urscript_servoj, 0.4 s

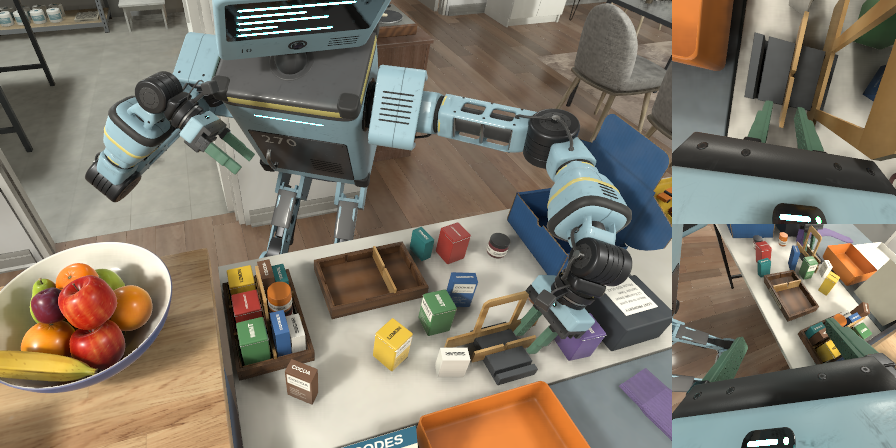R joints 88 28 -26 139 -88 88 -18, 351 -43 233, 8 81 -58, 91 18 38, 110. L joints -29 101 49 74 -63 73 -71, 495 585 34, 19 -29 -94, -86 -52 -1, 32. Torso joints 340. Base. Camera 1069 342 786, -71 -18 -68, -25 97 1
servoj([1.5393, 0.4972, -0.4550, 2.4280, -1.5424, 1.5389, -0.3068]) # right
rq_move(0) # right
servoj([-0.5037, 1.7608, 0.8629, 1.2926, -1.0929, 1.2656, -1.2410]) # left
rq_move(182) # left
set_torso([0.340])
set_base([0.000, 0.000, 0.0000])

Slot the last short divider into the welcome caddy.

servoj([-0.5044, 1.7564, 0.8643, 1.2933, -1.0882, 1.2612, -1.2465]) # left
rq_move(255) # left
set_base([0.000, 0.000, 0.0001])
